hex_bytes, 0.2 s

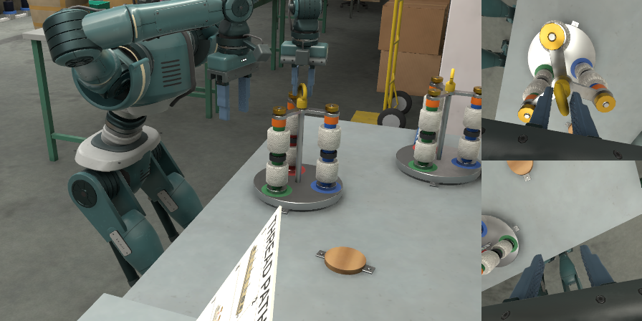R -12 367 1058, 0 100 0, -60 0 -80, 53. L 158 412 1336, 0 100 0, 97 0 -24, 26. Base. Camera 698, 0 41 91, 100 0 0

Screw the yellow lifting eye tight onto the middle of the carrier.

8008008008008008008447FF7FE7FF7F9800C58FF4800800800
